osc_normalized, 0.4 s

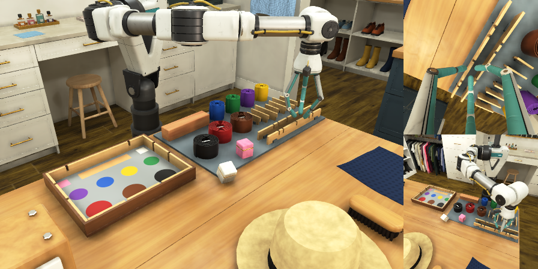R 674 12 56, 0 0 -100, -96 27 0, 23, tips 0 -18 200, 16 9 200, -16 9 200. Base. Camera 937 -999 543, -47 73 -49, 84 54 -1

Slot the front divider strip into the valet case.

[0.007, -0.014, -0.110, 0.000, 0.000, 0.000, 0.74, 0.000, 0.000, 0.000, 0.000, 0.000, 0.000, 0.000, 0.000, 0.000, 0.000, 0.000, 0.000]
